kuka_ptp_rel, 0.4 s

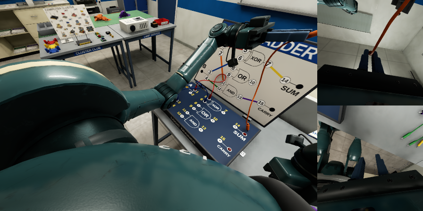R joints 96 39 -104 121 -76 91 -131, 303 -154 155, -29 -17 -94, 53 -85 -1, 30. L joints 55 6 -9 71 115 -82 123, 542 28 433, -14 -96 26, 99 -14 2, 11. Torso joints 411. Base. Head 45 50. Camera 84 56 535, 46 45 -77, 70 -71 0

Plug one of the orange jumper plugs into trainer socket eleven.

R: PTP_REL {A1 0.01, A2 -0.16, A3 0.02, A4 -0.05, A5 0.05, A6 0.03, A7 0.11}
L: PTP_REL {A1 -0.03, A2 0.06, A3 0.08, A4 0.01, A5 0.07, A6 -0.06, A7 -0.01}
L: GRIP(0.0)
SET_base({forward -3.5, left 15.3, turn_left 4.35})
